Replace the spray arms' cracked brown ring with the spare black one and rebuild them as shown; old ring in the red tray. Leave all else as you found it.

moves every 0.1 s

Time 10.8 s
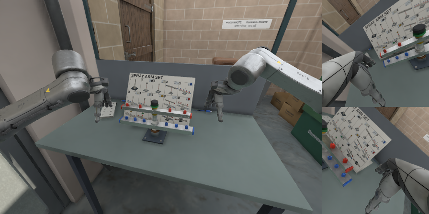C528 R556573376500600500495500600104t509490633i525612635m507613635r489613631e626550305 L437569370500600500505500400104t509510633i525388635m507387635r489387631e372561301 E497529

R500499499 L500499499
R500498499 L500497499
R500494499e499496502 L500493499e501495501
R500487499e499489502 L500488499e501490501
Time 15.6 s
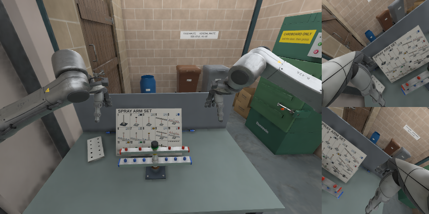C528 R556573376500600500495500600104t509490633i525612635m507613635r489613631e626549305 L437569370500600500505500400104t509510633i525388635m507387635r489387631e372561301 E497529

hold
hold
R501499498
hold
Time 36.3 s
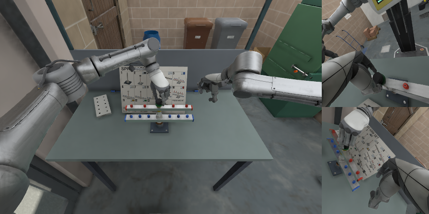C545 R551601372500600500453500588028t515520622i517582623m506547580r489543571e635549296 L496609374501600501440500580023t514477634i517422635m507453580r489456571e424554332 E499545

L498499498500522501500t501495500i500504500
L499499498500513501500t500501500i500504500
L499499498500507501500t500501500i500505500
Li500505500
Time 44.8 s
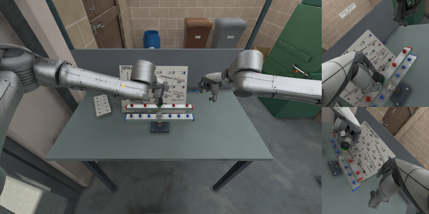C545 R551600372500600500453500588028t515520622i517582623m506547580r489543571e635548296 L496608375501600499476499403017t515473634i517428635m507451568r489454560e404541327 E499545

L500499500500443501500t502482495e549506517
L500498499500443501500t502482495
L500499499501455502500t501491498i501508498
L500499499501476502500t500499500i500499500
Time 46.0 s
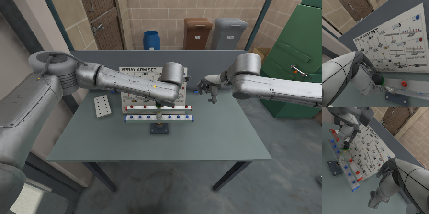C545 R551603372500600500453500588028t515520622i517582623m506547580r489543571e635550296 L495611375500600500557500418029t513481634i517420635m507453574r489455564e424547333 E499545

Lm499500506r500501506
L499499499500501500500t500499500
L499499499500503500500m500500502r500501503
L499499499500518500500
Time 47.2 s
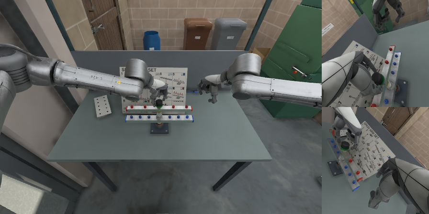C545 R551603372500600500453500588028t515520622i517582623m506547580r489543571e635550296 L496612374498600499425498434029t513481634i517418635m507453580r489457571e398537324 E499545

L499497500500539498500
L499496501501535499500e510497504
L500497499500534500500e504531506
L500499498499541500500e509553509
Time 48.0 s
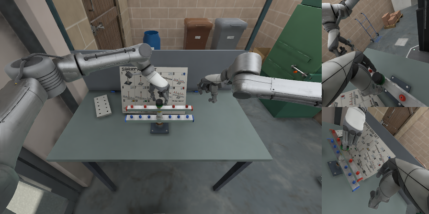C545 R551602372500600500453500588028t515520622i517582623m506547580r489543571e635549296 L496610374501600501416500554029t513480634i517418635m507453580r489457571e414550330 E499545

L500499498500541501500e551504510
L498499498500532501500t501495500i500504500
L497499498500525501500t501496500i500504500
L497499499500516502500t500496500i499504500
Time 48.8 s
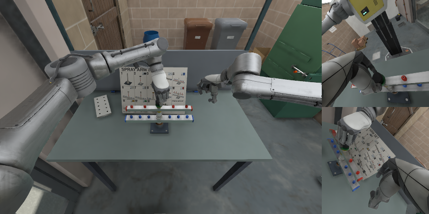C545 R551603372500600500453500588028t515520622i517582623m506547580r489543571e635549296 L495610374500600500460500592019t514476634i516427636m507453580r489457571e432551333 E499545

L498499499500501500500t500497499i500502499
L498499499501501500500t501490498i501507498m500500499r500500499
L499500499501500500500t501485497i502514496m500500496r500500497
L499499499500482500500t501483496i502517495e486498499
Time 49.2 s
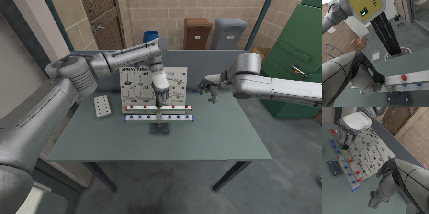C545 R551603372500600500453500588028t515520622i517582623m506547580r489543571e635549296 L495610374500600500461500592016t515473634i516428635m507453578r489457570e433551333 E499545

L499499499500459500500t501484496m500500497r500500497
L498499499500446500500t501484496m500500497r500500497
L498499499501443499500t501484496m500500497r500500497e443493487
L499499500501443499500t501484496m500500497r500499497
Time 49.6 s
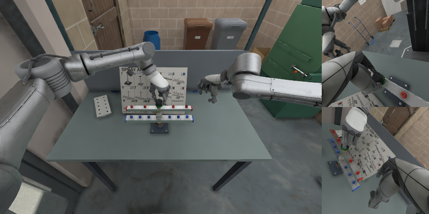C545 R551603372500600500453500588028t515520622i517582623m506547580r489543571e635550296 L496611374499600500411499546016t515473634i516429635m507453574r489457566e412549330 E499545

L499499500501443499500t501484496m500500497r500499497e459471485
L500499499501451498500t501484496i503517495m500500497r500499497e478455489
L500499499501461498500t501484496m500500497r500499497e496445492
L499499500501467499500t501483496m500499497
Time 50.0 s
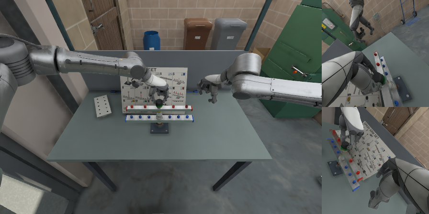C545 R551603372500600500453500588028t515520622i517582623m506547580r489543571e635550296 L496611375499600500403499477016t515473634i517430635m507453570r489455562e402531325 E499545

L499499498500468499500t501483496r500499499
L499499498500467499500t501483496m500499499r500498499
L499499498500465499500t501483496
L499499498501461500500t501483496e500523504
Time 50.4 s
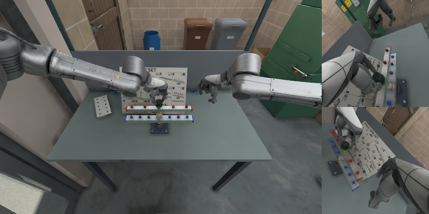C545 R551603372500600500453500588028t515520622i517582623m506547580r489543571e635550296 L496611374499600499424499435016t515473634i517429635m507452568r489453560e400530324 E499545

L499499498501453500500t501483496
L500499499501447500500t501484496i502516495
L500499499501444500500t501484496e537509515
L500499499500443501500t501484496
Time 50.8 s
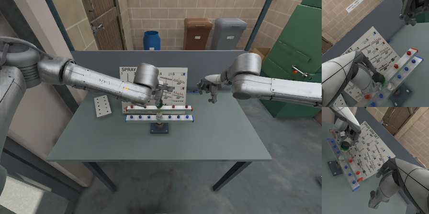C545 R551603372500600500453500588028t515520622i517582623m506547580r489543571e635550296 L496611375501600500488500401016t515473634i517429635m507452568r489453560e407537328 E499545

L500499499500442501500t501484496
L500499499500448501500t501488497i502511497e550508512
L500498499500468502500t500496499i500503499
L500498499500487502500t500499500i500499500
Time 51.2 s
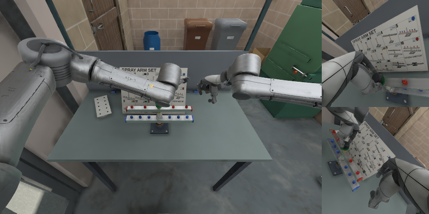C545 R551603372500600500453500588028t515520622i517582623m506547580r489543571e635550296 L495611375501600500553500416017t515474634i516429635m507452568r489453560e423539332 E499545

Lt500501500
Li500499500
Li500499500
L499499498500499500500t499502500i500497500
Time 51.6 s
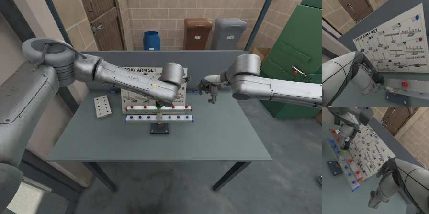C545 R551603372500600500453500588028t515520622i517582623m506547580r489543571e635550296 L495611375500600500556500417020t514476634i516427635m507452568r489453560e425539333 E499545

Lt499507500i500492500m500501504r500502504
Li500492500m500501506r500501505
Lt500503500m500500506r500501506
L499500499500501500500m500500507r500501506
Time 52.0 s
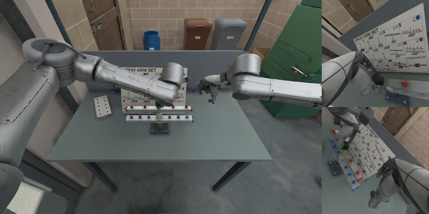C545 R551603372500600500453500588028t515520622i517582623m506547580r489543571e635550296 L495611375500600500557500418030t513482634i516419635m507453574r489455565e425539333 E499545

Lt500499500m500500506r500501505
L499499499500508500500r500501504
L499499499500528500500r500501502
L499499498500547500500m500500501e461495491
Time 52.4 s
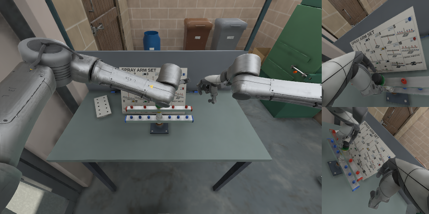C545 R551603372500600500453500588028t515520622i517582623m506547580r489543571e634550296 L495611375499600500541500409029t513481634i516418635m507453579r489456571e420539332 E499545

L498499498500555499500
L498498498500556499500e457497486
L499498498500556499500
L500499498500555499500e474489488
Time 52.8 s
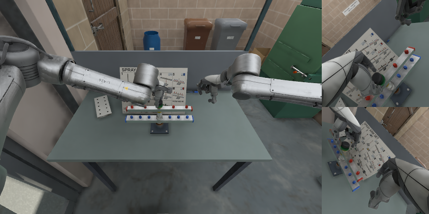C545 R551603372500600500453500588028t515520622i517582623m506547580r489543571e635550296 L496611375498600500462499407029t513481634i516418635m507453580r489456571e404536326 E499545

L499500498499549499500
L499499498499544499500e504466495
L499497499499539498500
L499496501500533498500
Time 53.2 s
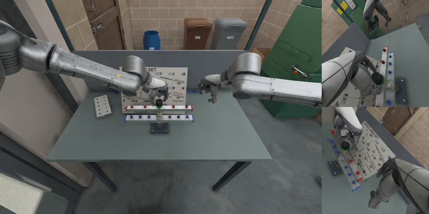C545 R551603372500600500453500588028t515520622i517582623m506547580r489543571e635549296 L496611374498600499413498451029t513481634i516418635m507453580r489456571e403523324 E499545

L500496501501528499500e505507504
L500498498500527500500e493540507
L498500498500533500500e494559509
L497500499500543500500
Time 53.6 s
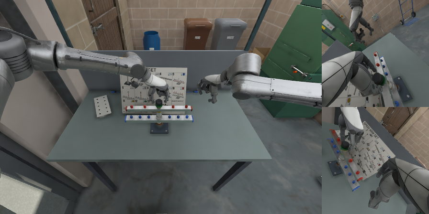C545 R551603372500600500453500588028t515520622i517582623m506547580r489543571e635550296 L496611375499600501400499492029t513481634i516418635m507453580r489456571e402534326 E499545

L498500498499551500500
L500498497499555500500
L501499497499553500500t500497500i500502500e554520515
L500499498499545501500t501495500i500504500
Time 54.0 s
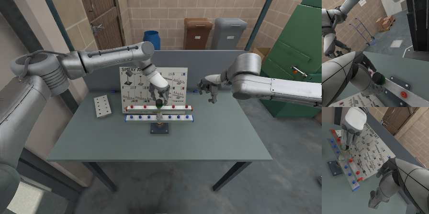C545 R551603372500600500453500588028t515520622i517582623m506547580r489543571e635550296 L496611374501600501422501563028t514480634i516419635m507453580r489456571e417548331 E499545

L499499498500536502500i500504500
L497499498500528502500t501496500i500504500
L497499499500520501500t501497500i500504500e530499503
L498499499501511501500t501496500i500504500
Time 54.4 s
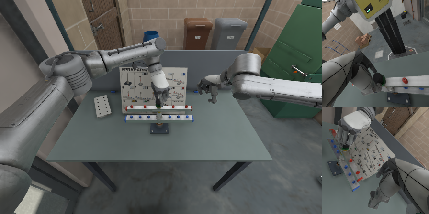C545 R551603372500600500453500588028t515520622i517582623m506547580r489543571e635550296 L495611374502600499455501589021t514475634i516424635m507453580r489456571e431549333 E499545

L499499499501505502500t500501500i500504500
L499500498500503501500i500504500
Li500504500
Lt500501500i500504500
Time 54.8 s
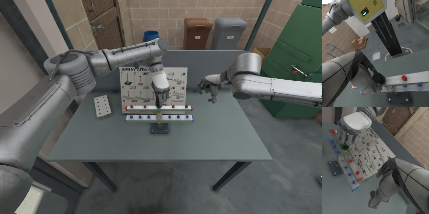C545 R551603372500600500453500588028t515520622i517582623m506547580r489543571e635549296 L495610374501600500461501592020t514476634i517428635m507453580r489456571e433548334 E499545

L498499499501501501500t500494499i500504499
Lt501487498i501510497m500500497r500500497
L499499499500491500500t501482496i502516495
L499499499500468500500t501484496m500500496r500500497
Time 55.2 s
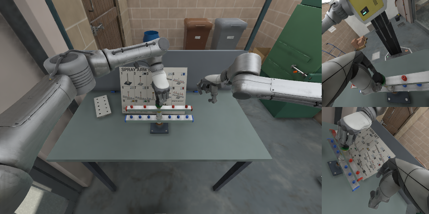C545 R551603372500600500453500588028t515520622i517582623m506547580r489543571e634550296 L495610374500600500457500590017t515474634i516429635m507452578r489456569e432548334 E499545

L498499499501451500500t501483496i503517495m500500497r500500497e448496493
L498499499501444499500t501484496m500500497r500500497
L499499499500443499500t501484496i502516495m500500497r500500497e449483486
L499499499500445499500t501484496m500500497r500499497
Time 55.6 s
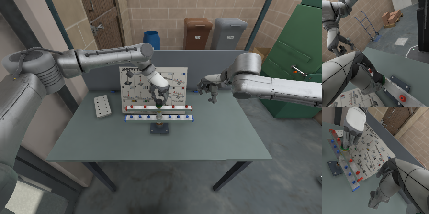C545 R551602372500600500453500588028t515520622i517582623m506547580r489543571e635549296 L496610374498600500407498536016t515473634i517429635m507452574r489456565e410543329 E499545

L499499499501450499500t501484496m500500497r500499497
L499499499501458498500t501484496m500500497r500499497e488459491
L499499499501465498500t501484496i503517495m500500497r500499498
L499499499501468499500t501484496m500499497e500477496
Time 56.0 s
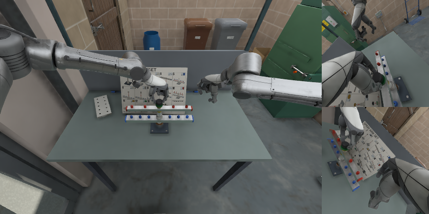C545 R551603372500600500453500588028t515520622i517582623m506547580r489543571e635550296 L496611375499600500404499473016t515474634i517429635m507452570r489455561e403527325 E499545

L499499498500467500500t501483496r500498499e491505497
L499499498500465500500t501483496
L499499498501463499500t501484496i502516495
L499499498502457499500t501484496
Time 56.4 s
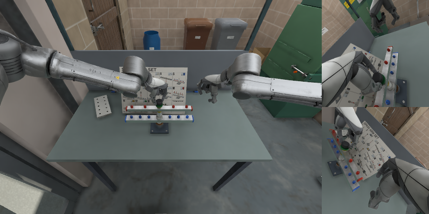C545 R551603372500600500453500588028t515520622i517582623m506547580r489543571e635550296 L496610374499600499429499430017t515473634i517429635m507451568r489453560e399532323 E499545

L500499498501449500500t501484496
L500499499501444500500t501484496i502517495e531512514
L500499499501443501500t501484496
L500499499501443501500t501484496
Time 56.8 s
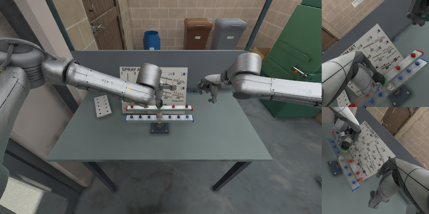C545 R551603372500600500453500588028t515520622i517582623m506547580r489543571e635549296 L495610375501600499499499400017t515473634i517429635m507451568r489453560e409538329 E499545

L500499499500443501500t501484497i502516496e553507514
L500498499500457502500t500492498i501507498
L500499499500479502500t500499500i500499500
L500499499t500500499
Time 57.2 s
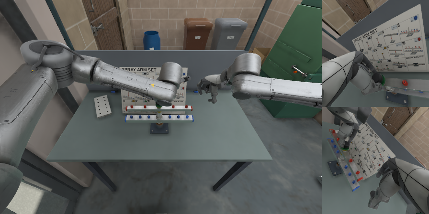C545 R551603372500600500453500588028t515520622i517582623m506547580r489543571e634550296 L495611375500600500555499417018t514474634i516428635m507451568r489453560e423540332 E499545

L499499499500498501500i500499500
Lt500501500
Lt500501500i501499500
Lt499505500i500494500m500500501r500501501
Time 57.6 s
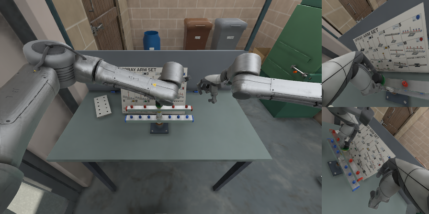C545 R551603372500600500453500588028t515520622i517582623m506547580r489543571e635550296 L495610375500600500557500418021t514476634i517427635m507451568r489453560e425540333 E499545

Lt499506500i500492500m500501506r500502505
Lt499503500r500503507
Li500496500m499500506r500502507
L499499499500501500500m499500506r500501505
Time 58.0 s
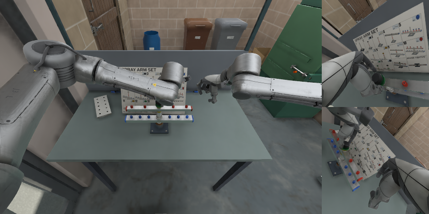C545 R551603372500600500453500588028t515520622i517582623m506547580r489543571e635550296 L495610375500600500557500418029t513481634i517419635m507452574r489456567e425540333 E499545

L499499499500504500500m500501506r500500503
L500499499500522500500r500500502
L500499498500542499500e463494492
L498499498500553499500
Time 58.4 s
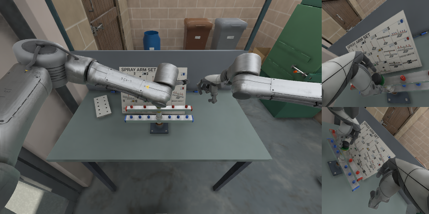C545 R551603372500600500453500588028t515520622i517582623m506547580r489543571e634550296 L495610375499600499528500404028t514480634i517418635m507453580r489456571e417539331 E499545

L498499498500556499500
L498499498500557499500e459496485
L499499498500556499500
L500498498500551499500
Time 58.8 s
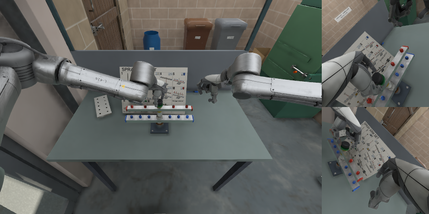C545 R551603372500600500453500588028t515520622i517582623m506547580r489543571e635549296 L496610374498600500449499414028t514480634i517418635m507453580r489456571e401536325 E499545

L500499498499545499500e498473495
L499499498499541498500e513459498
L498497500500535498500e517466500
L499496501501531499500e508499503
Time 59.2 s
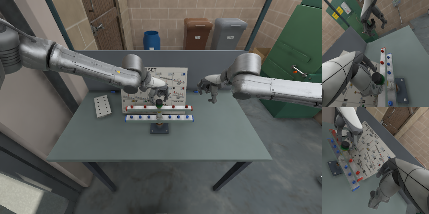C545 R551603372500600500453500588028t515520622i517582623m506547580r489543571e635550296 L496611374499600500409499458028t514480634i517418635m507453580r489456571e403523324 E499545

L500498499500530500500e498533506
L499500498499535500500e499554509
L497500498499544500500
L498499498499552500500
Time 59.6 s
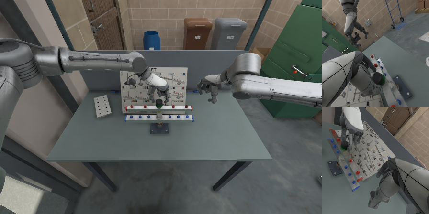C545 R551603372500600500453500588028t515520622i517582623m506547580r489543571e635550296 L496610374499600501400499509028t514480634i517418635m507453580r489456571e404539327 E499545

L500498498499555500500
L500499497499552500500t500498500i499502500e553518515
L499500497500545500500t501496500i500504500
L499499498500536501500i500504500
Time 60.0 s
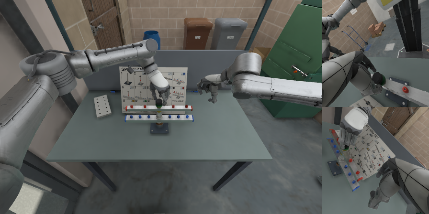C545 R551603372500600500453500588028t515520622i517582623m506547580r489543571e635549295 L495610374502600501433501574026t514479634i516420635m507453580r489456571e421548332 E499545

L497499498500527502500t500497500i500504500
L497499499500520502500t501497500i500504500
L498499499500512502500i500504500
L499500499500506501500t501497500i500504500
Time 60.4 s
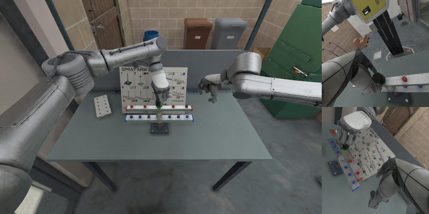C545 R551602372500600500453500588028t515520622i517582623m506547580r489543571e635549296 L495610374501600500458501591020t514476634i516425635m507453580r489456571e432549333 E499545

Lt500502500i500504500
L499499499501501501500i500504500
L498499498501501501500t500498500i500502500
Lt501491499i501508498m500500498r500500499
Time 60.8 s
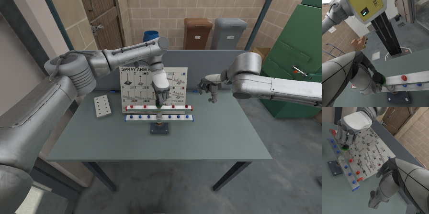C545 R551602372500600500453500588028t515520622i517582623m506547580r489543571e635549296 L495610374500600500461500592020t514477634i516427636m507453580r489456571e433549334 E499545

L498499499500501500500t501485497i502514496m500500496r500500497
L499499499500491500500t501488498i502511497e497497500
L499499499500469500500t501488498i502512497m500500497r500500497
L499499499501451500500t501487498i501513497m500500497r500500497
